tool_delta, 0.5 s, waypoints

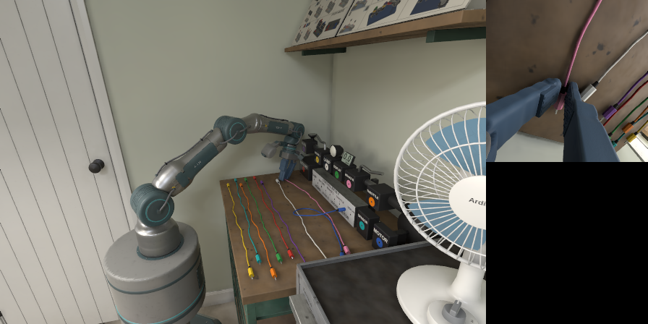R 160 556 1215, -27 95 -15, -78 -31 -54, 11. Base. Camera 568, -3 35 94, 100 7 0

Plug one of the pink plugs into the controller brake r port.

R535549387504481550498 B500500500
